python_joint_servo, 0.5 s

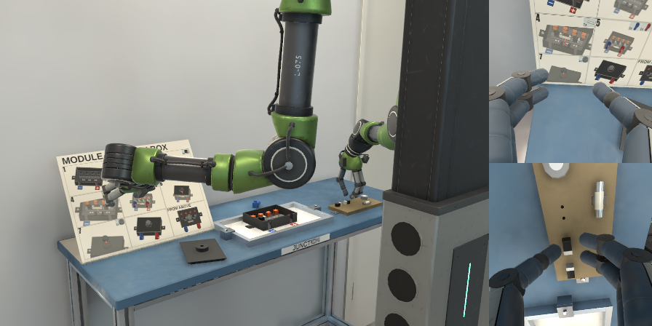R joints 31 9 73 24 -52 139, 511 -445 912, -5 0 -100, -100 0 5, 20, tips 0 -19 145, 12 18 146, -12 18 146. L joints 47 -5 97 64 -95 25, 504 401 1059, 81 -3 -58, -3 -100 0, 50, tips 0 34 146, 12 -33 146, -12 -33 147. Torso joints 845. Base. Camera -617 861 1434, 78 -58 -24, -60 -80 0
right.servo_j([0.547, 0.159, 1.282, 0.413, -0.912, 2.426])
right.gripper.move(0.020)
right.move_thumb(0.000, -0.019, 0.145)
right.move_index(0.012, 0.018, 0.146)
right.move_middle(-0.012, 0.018, 0.146)
left.servo_j([0.821, -0.080, 1.699, 1.117, -1.664, 0.436])
left.gripper.move(0.050)
left.move_thumb(0.000, 0.034, 0.146)
left.move_index(0.012, -0.033, 0.146)
left.move_middle(-0.012, -0.033, 0.147)
torso.move(0.845)
base.move(0.000, 0.000, 0.000)

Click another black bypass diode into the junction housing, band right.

right.servo_j([0.527, 0.173, 1.213, 0.426, -0.852, 2.408])
right.move_index(0.012, 0.019, 0.146)
left.move_thumb(0.000, 0.035, 0.146)
left.move_index(0.012, -0.032, 0.147)
left.move_middle(-0.012, -0.032, 0.147)
